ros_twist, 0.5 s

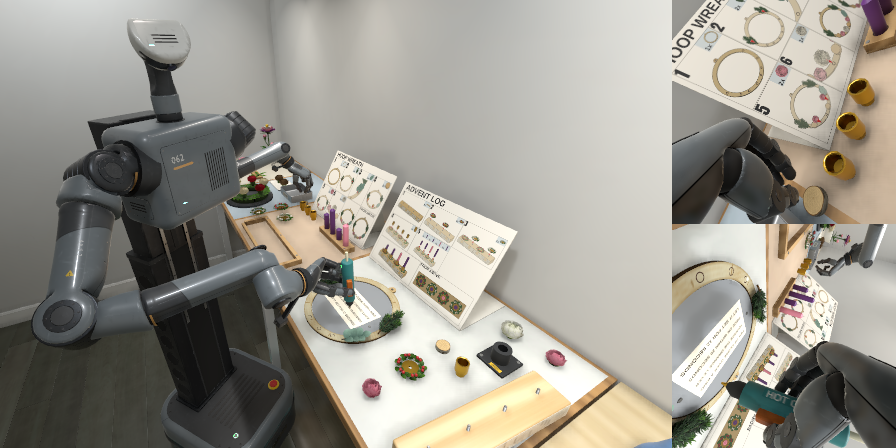R 533 28 143, 75 52 -39, -57 82 0, 33, tips 17 19 124, 26 70 125, 6 69 125, -13 41 61. L 9 661 83, -7 17 -98, -93 -38 0, 7, tips 17 -35 123, 24 -58 125, 6 -59 125, -13 -40 67. Base. Camera 820 -590 680, -40 79 -47, 89 45 -1

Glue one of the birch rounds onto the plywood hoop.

right_twist: {linear: {x: 0.000, y: 0.000, z: 0.000}, angular: {x: 0.00, y: 0.00, z: 0.00}}
right_gripper: {position: 0.018}
right_thumb: {thumb_x: 0.000, thumb_y: 0.000, thumb_z: 0.000}
right_index: {index_x: 0.000, index_y: 0.000, index_z: 0.000}
right_middle: {middle_x: 0.000, middle_y: 0.000, middle_z: 0.000}
right_ring: {ring_x: 0.000, ring_y: 0.000, ring_z: 0.000}
left_twist: {linear: {x: -0.003, y: 0.006, z: -0.021}, angular: {x: -0.04, y: -0.01, z: 0.02}}
left_gripper: {position: 0.052}
left_thumb: {thumb_x: 0.000, thumb_y: 0.033, thumb_z: 0.000}
left_index: {index_x: 0.003, index_y: -0.034, index_z: 0.000}
left_middle: {middle_x: 0.000, middle_y: -0.035, middle_z: 0.000}
left_ring: {ring_x: 0.000, ring_y: 0.000, ring_z: 0.000}
cmd_vel: {linear: {x: 0.000, y: 0.000}, angular: {z: 0.000}}
